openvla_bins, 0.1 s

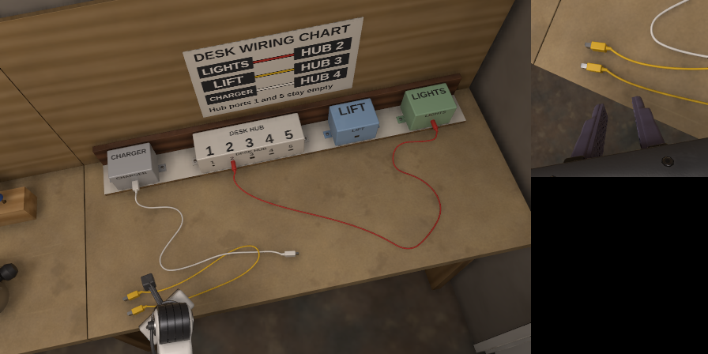R -236 310 1071, -29 18 94, 69 -64 34, 31. Base. Camera 1180, -6 -45 -89

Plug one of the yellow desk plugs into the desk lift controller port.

123 128 130 125 118 117 71 128 128 128
